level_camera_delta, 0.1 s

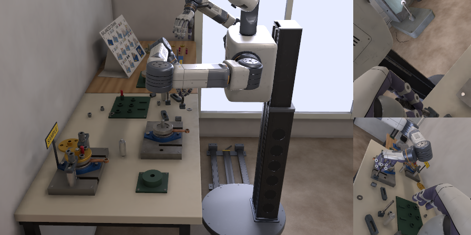R 39 562 1875, -11 95 -28, -36 -30 -88, 96, tips 15 -12 123, 21 106 124, 4 106 125, -13 107 122, -28 104 102. L 18 709 1506, -1 100 1, -95 -1 32, 0, tips 15 -39 124, 23 -48 124, 6 -57 125, -10 -42 56, -22 -42 51. Camera 842, -1 48 88, 100 1 0

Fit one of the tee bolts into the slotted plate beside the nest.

R500499500500500500500t500500500 L509500443499497499500t500491497i499502499m500508496r500500500l501501500
